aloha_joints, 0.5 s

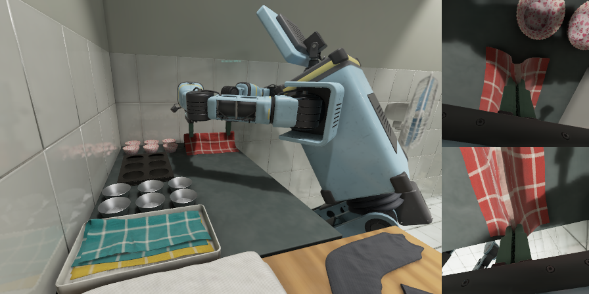R joints 125 6 -88 81 91 -92 20, 521 33 89, 1 0 -100, 82 -57 1, 2. L joints 122 28 -84 71 -92 95 -83, 633 196 89, 0 0 -100, 82 -58 0, 2. Torso joints 319. Base. Camera -128 909 357, 59 -75 -30, -78 -63 3
[2.137, 0.486, -1.473, 1.232, -1.612, 1.654, -1.443, 0.02, 2.178, 0.102, -1.538, 1.417, 1.589, -1.609, 0.356, 0.02, 0.319, 0.000, 0.000, 0.000]

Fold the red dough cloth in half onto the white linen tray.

[2.185, 0.571, -1.445, 1.356, -1.571, 1.722, -1.399, 0.00, 2.238, 0.070, -1.499, 1.454, 1.647, -1.658, 0.429, 0.00, 0.320, 0.000, 0.000, 0.000]
